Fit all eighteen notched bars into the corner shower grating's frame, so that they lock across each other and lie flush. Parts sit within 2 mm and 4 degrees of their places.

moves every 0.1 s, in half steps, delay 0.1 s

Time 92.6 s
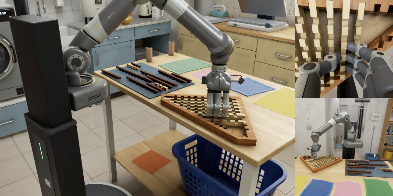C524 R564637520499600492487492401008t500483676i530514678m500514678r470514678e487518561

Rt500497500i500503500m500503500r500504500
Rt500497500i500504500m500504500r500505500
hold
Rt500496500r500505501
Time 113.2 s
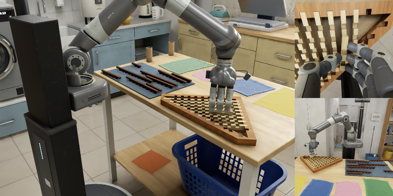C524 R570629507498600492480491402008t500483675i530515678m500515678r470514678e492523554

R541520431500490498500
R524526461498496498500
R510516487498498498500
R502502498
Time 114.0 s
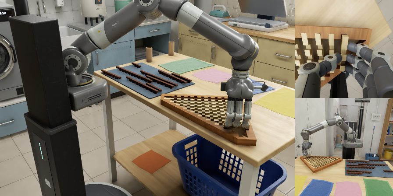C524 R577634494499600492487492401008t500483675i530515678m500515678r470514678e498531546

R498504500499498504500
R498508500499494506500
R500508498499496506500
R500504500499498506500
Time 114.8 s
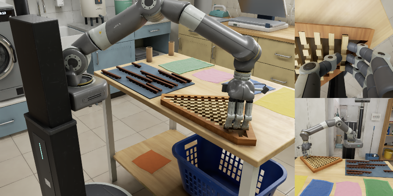C524 R577635494494599491490490401008t500484675i530516678m500515678r470514678e500533546

R502504500499500494500
R500504500
R500502500501498496500
R500502498501496496500
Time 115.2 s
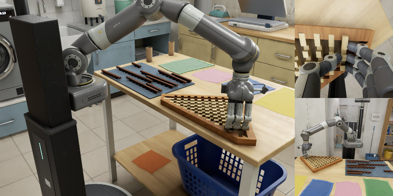C524 R578636494497600490490490401008t500484675i530515678m500515678r470514678e499532546

R498502500
R500504502500502498500
R500504502
hold
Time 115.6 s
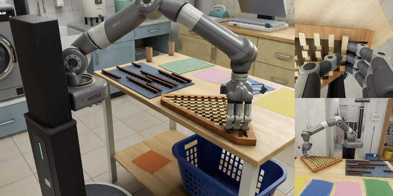C524 R577636494500600491490491401008t500483675i530515678m500515678r470514678e499531547

hold
Rt500507498i500496499m500496499r500496499
R500504502500500500500t500499500i500499500m500499500r500499500
Rt500499500i500502500m500502500r500502500
Rt500497500i500503500m500503500r500503500
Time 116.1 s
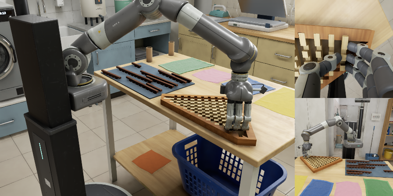C524 R578636494499600490490490401010t500482676i530516678m500515678r470514678e499531547

Rt500497500i500504500m500504500r500505500
hold
Ri500501500m500504500r500504501
Rt500497500r500504501
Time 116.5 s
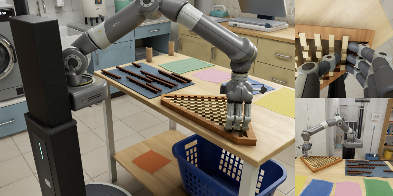C524 R578637494499600490490490401015t500480676i530520678m500518678r470517678e499531547

hold
Rr500504501
Rt500497500m500499500
Rm500499500
R498492502t500497500r500503501
R493474507500502500500
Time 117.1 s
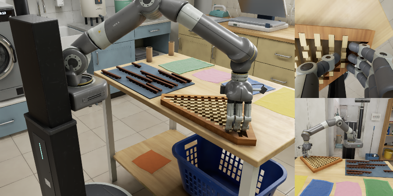C524 R577636494499600490490490401019t500478675i530520678m500520678r470520679e498531547

R480464527t500499501r500502500
R463466557500504500500t500501500m500501500r500500499
R449476583500508500500t500499500m500499500r500497499e450444549
R438488602500510502500t500503499i500498499m500498499r500495499
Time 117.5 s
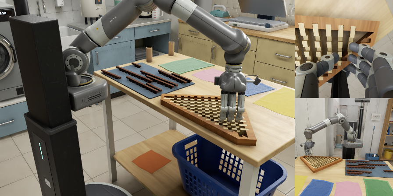C524 R570629506500600491486491401020t500477675i530520678m500520678r470521678e490521555

R431496609500512502500t500502500i500498500m500498500r500497500
R431500611500514502500t500503500r500499500
R429500611500514502500t500507498i500496499m500496499r500497499
R429500609502514502500t500500501i500500501m500499500r500499500
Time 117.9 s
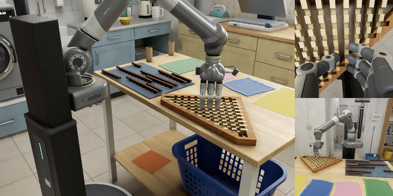C524 R557629527499600491478491403016t500479675i530518678m500518678r470518678e480513565

R431500609502514502500t500504499i500498499m500498499r500497499
R433500609500516502500t500498502i500502501m500502501r500502501
R431500611500516502500t500499501i500501500
R431500611502516502500
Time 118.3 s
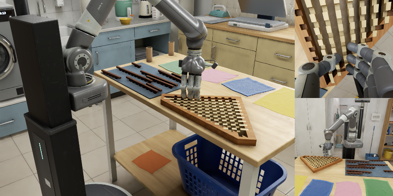C524 R541629551498600491466491406013t500481675i530517678m500517678r470517678e465505575

R431500609502516500500r500501500
R431502609502516500500
R431500609502516502500
R433500609502516502500e451488515
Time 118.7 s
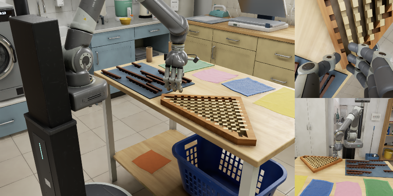C524 R523629579497600493453492412015t500480676i530518678m500518678r470518678e447500582

R431500609500518502500e455490516
R431500609500518502500e455494517
R431500609502516500500e457500520
R431500609502516500500e458502522
